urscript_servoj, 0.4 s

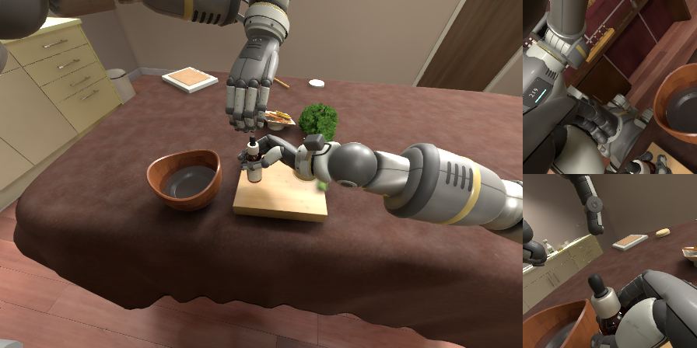R joints 90 45 -79 122 -135 22 -80, 575 64 104, -22 89 -39, 97 25 3, 8, tips 13 24 104, 18 47 106, 3 43 105, -11 50 102, -23 51 92. L joints 139 16 -105 78 140 -115 -135, 580 54 203, -4 -1 -100, 95 -31 -4, 41, tips 12 -12 104, 18 -66 105, 3 -66 105, -11 -66 102, -23 -67 92. Torso joints 154. Camera 286 6 384, 67 5 -74, 8 -100 0
servoj([1.5628, 0.7917, -1.3722, 2.1336, -2.3599, 0.3826, -1.3914]) # right
rq_move(228) # right
set_thumb([0.013, 0.024, 0.104]) # right
set_index([0.018, 0.047, 0.106]) # right
set_middle([0.003, 0.043, 0.105]) # right
set_ring([-0.011, 0.050, 0.102]) # right
set_little([-0.023, 0.051, 0.092]) # right
servoj([2.4274, 0.2843, -1.8337, 1.3590, 2.4490, -2.0089, -2.3593]) # left
rq_move(126) # left
set_thumb([0.012, -0.012, 0.104]) # left
set_index([0.018, -0.066, 0.105]) # left
set_middle([0.003, -0.066, 0.105]) # left
set_ring([-0.011, -0.066, 0.102]) # left
set_little([-0.023, -0.067, 0.092]) # left
set_torso([0.154])

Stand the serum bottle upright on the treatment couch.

servoj([1.5207, 0.7851, -1.3541, 2.1312, -2.4185, 0.3738, -1.3978]) # right
rq_move(255) # right
set_thumb([0.015, 0.036, 0.101]) # right
set_index([0.017, 0.040, 0.104]) # right
set_middle([0.004, 0.041, 0.104]) # right
set_ring([-0.010, 0.050, 0.102]) # right
set_little([-0.023, 0.050, 0.092]) # right
rq_move(127) # left
set_thumb([0.012, -0.013, 0.104]) # left
set_ring([-0.011, -0.065, 0.102]) # left
